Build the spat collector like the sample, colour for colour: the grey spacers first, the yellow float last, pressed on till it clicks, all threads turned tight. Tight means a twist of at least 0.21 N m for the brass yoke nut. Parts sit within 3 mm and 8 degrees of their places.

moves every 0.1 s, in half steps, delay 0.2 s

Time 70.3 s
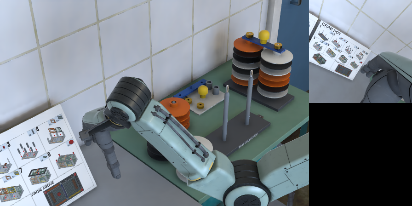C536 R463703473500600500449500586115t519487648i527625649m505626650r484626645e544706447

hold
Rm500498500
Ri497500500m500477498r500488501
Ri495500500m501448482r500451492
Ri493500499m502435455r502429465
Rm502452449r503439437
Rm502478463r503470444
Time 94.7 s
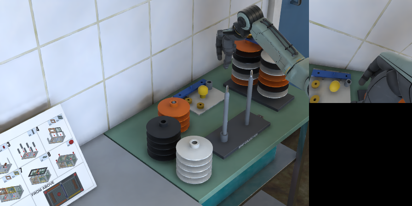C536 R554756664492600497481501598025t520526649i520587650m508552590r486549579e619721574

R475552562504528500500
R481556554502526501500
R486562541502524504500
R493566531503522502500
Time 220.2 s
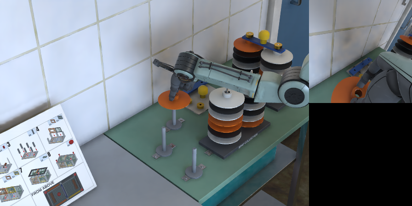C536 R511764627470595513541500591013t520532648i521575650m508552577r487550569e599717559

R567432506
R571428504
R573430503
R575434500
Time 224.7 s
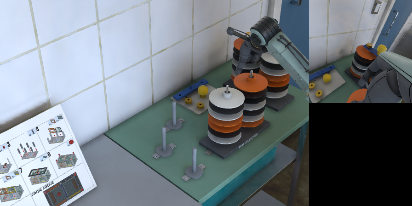C536 R563740631472596509533500594019t519529649i520583650m508553589r487548580e633728551

R440540571500482496500t500504500
R446548572500482496500t500504500i500498500
R451556571500480496500i501496499r500500499
R454560570500480496500t500501500i500499500r500500499
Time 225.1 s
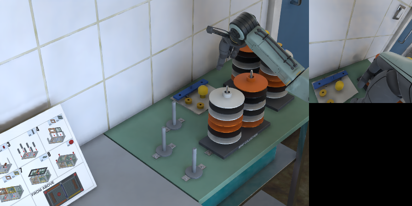C536 R549748647475597505520500598013t520533649i520578650m508553589r487548580e622725562

R459562571500482496500r499500500
R461562570500482496500i500502500r500500501
R462562566501484498500i500501500
R464560562503486499500
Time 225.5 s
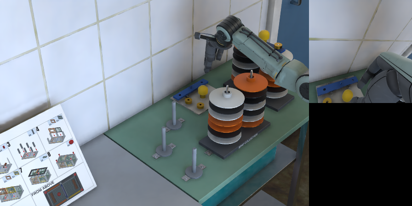C536 R539762662480598500504501600012t520534649i521577650m508553589r486548580e614720572

R468556555504486498500
R472552549502490497500
R473550544501492498500
R479548534502492501500
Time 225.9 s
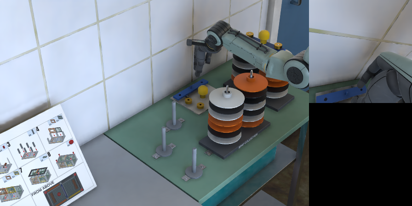C536 R531774675482598498494501600012t520534649i521578650m508553589r487548580e606713583

R486544522502494501500
R494528510
hold
hold
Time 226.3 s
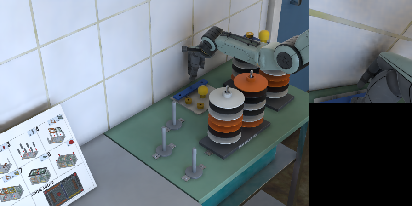C536 R527783681483598497490501599012t520534649i521578650m508553589r487548580e601706590

hold
R503524499
R502546501t500502500i500498500
R502550501t500505500i500495500
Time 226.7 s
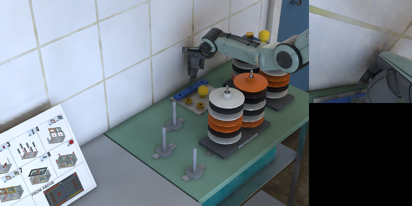C536 R528785680482598498490500599012t520534649i521578650m508553589r487548580e601706590

R500542500
R501526498t500505500i501495500
R501510498t500504500i501495500
R500502500t500504500i501495500
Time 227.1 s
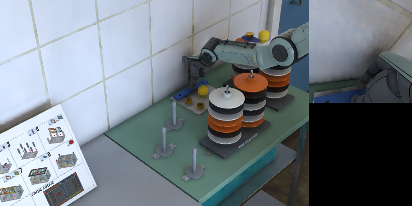C536 R528794680482598498490500599005t520539649i521573650m508553589r487548580e598702594

Rt499504500i500495500
Rt499504500i500495500
Rt500505500i501495500
Rt501503499i501497499r500500499
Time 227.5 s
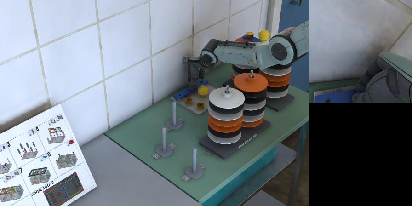C536 R528794681482598498490500599000t519543649i522568651m508553589r487548580e598702594

Rt501507497i501493497m500500498r500500497
R500498500t501511496i501488495m500500496r500500496
R500478500t501512496i502488495
R501454498t501512496i502488496m500500496r500500496
